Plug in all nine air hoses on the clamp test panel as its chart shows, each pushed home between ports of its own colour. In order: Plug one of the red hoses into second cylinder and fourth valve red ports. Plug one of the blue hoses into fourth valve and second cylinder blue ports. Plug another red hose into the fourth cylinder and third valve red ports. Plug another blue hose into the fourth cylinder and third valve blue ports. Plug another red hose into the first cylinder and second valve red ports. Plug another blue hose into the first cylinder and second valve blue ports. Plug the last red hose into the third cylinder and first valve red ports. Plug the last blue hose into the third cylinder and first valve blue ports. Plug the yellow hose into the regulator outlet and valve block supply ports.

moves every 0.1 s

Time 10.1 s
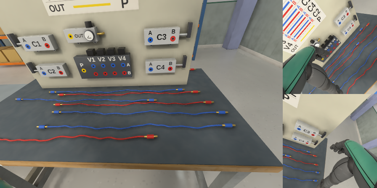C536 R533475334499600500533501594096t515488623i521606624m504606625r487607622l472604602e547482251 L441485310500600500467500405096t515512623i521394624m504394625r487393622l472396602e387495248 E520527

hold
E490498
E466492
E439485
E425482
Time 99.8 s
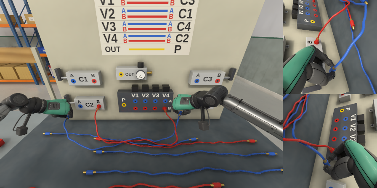C527 R545589368523582553408501539001t517535624i516557626m507545563r490543555l478542550e608563270 L406597371484580558404501473002t513465624i518442627m507454562r490457555l478458550e386571258 E500522

R478483499499481501500 L515484495500512500500
R477484502499481501500t504535482 L516486499500513500500t506482494i503521492
R478487506499481500500 L515489505499513500500
R481493512499483500500 L512495512499511500500
R486498517499486501500 L507500516499508500500
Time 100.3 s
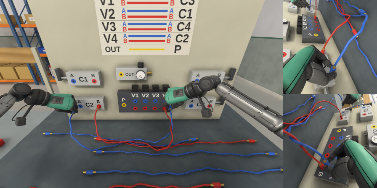C527 R533583372504583556400500506001t516535624i516557626m507545563r490543555l478542550e601562278 L414591374497580559400500494002t517467624i516443627m507455563r489457555l478458551e390570265 E500522

R492502519499492501500 L504503515500505500500
R496504517500497500500 L502504512500502500500
R499503510 L500502507
Rt503532484i507467481 L500500502t501480493i503519493
Rt502529487i506470484
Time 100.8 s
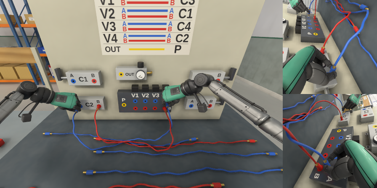C527 R532584378501583556400500501002t516535624i516557626m507545563r490543555l478542550e594562283 L415593378499580559400500497002t517466624i516442627m507455563r489457555l478458551e395569271 E500522

Rt501522492i504477490m500500499r499501499
Rt501517494i503482493
Rr500501500
Rt503518494
hold
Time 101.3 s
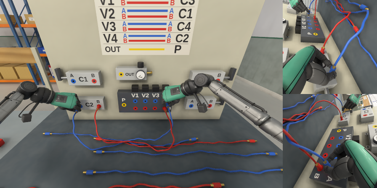C527 R532584378501583556400500502003t514534624i516557626m507545562r490544555l478542550e594562283 L415593378498580559400500497002t517466624i516442627m507455563r489457555l478458551e395569271 E500522

hold
hold
hold
Lt501481493i504521492
R499498504498501501500 L499499504501504500500
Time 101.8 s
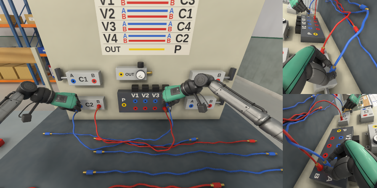C527 R532584378501583556400500502003t514533624i516557626m507545562r490544555l478542550e594562283 L415593378499580559400500498002t516466624i517442627m507455563r489457555l478458551e395569271 E500522

R499497508496501501500 L499498507501507501500
R499498508497501501500
R500499506 L501500502
R501499505 L500499500500500500500
R500498504
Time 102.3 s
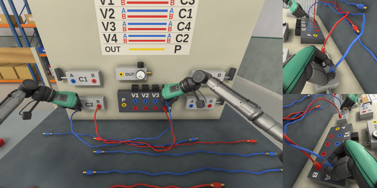C527 R531583382500585553400499503003t514533624i516557626m507545562r490544555l478542550e591561286 L415592380502580560400499503001t514465624i520442627m507455563r489457555l478458551e397567275 E500522

R500499503 L500499499t505482493
hold
R500500501t503521492i503481492m499500501r500499500
Rt503525490i504477490
Rt504528488i505474488
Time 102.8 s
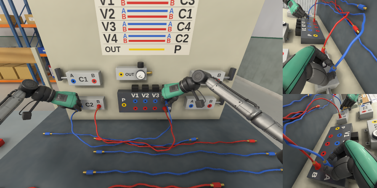C527 R531583382500585553400499503002t515534624i516557626m506545563r490543555l478542550e590560286 L415592380502580560400499503001t515465624i520442627m507455563r489457555l478458551e397567275 E500522

Rt505531486i506471485 Lt505482494i499522491
Rt504528488i504473487
Rt504520493i503480492m500500499r499501500
Rt503518493i502483493 Lt506482493i495523490
Ri502483493
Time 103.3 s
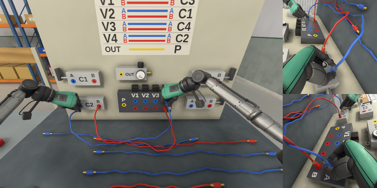C527 R531583382500585553400499503002t515534624i516557626m506545562r490543555l478542550e590560286 L415592380502580560400499503001t516466624i522443627m507455563r489457555l478458551e397567274 E500522

Lt508481493
R500499501 L499499500501495500500i499521491
R500499502 L499499501503489500500
L500500501503490500500t502480493i500520492
R501499501t504521493i504480492m500500501 L500499503502495500500
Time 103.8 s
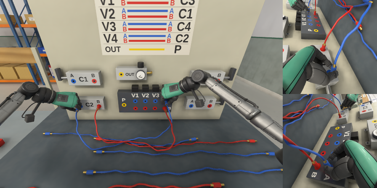C527 R531583383500585553400499503002t515534624i516558626m506545562r490544555l478542550e590560287 L414592381494578562400499492002t522466624i516444626m507455563r489457555l478458551e395569271 E500522

Rt504523491i504478490 L501499505t500480493i503517493
Rt503519493i502481492 L501500506
Rt502518494i499481493 L500500504t498481493i503518493
Rt503518494 Lt497481493i503520492
Rt504522492i504477491 Lt496478491i504524490
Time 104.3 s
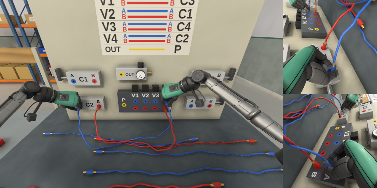C527 R531583383500585553400499503002t515534624i516558626m506545563r490544555l478542550e589560287 L414592382494578563400500492001t523465624i516443626m507455563r489457555l477458551e396569273 E500522

Rt505526489i505474488 Lt496474489i505528488
Rt506531486i506470485 L500500501t497470486i507532484
Rt505528488i504473487m500500499 L500500498t497466483i508537480
Rt504524490i503476489 L499500493t497464482i508539478
Rt505528488i505473487 L499500492t496469485i507535482
